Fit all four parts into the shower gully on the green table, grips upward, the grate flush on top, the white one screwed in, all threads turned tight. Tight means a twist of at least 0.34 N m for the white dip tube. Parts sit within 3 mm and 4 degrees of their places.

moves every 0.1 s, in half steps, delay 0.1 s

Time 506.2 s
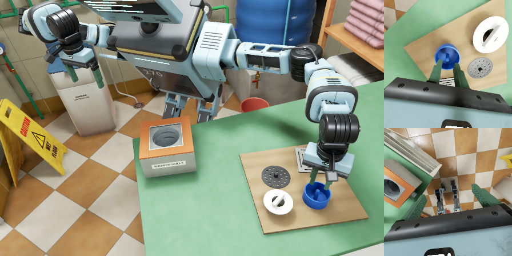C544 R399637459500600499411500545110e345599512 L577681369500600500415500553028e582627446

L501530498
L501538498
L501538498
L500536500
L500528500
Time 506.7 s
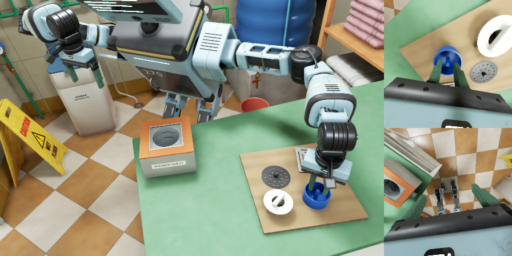C544 R399637459500600499411500545110e345599512 L577688369500600500415500553028e582629446

L500516500
hold
hold
L500500500500500500472
hold
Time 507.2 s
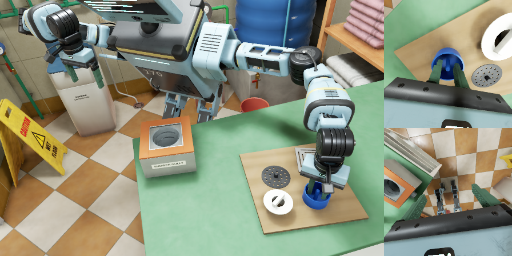C544 R399637459500600499411500545110e345599512 L577692369500600500415500553028e582630446

hold
hold
hold
hold
L500478500
L498452501
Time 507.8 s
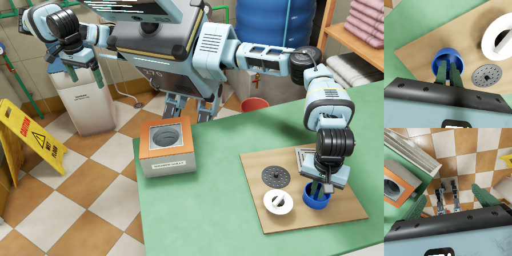C544 R399637459500600499411500545110e345599512 L577692369500600500415500553010e582630446

L495424504
L488410508e499480502
L460420520e505490511
L433442534502502499500e510502514
L414466543
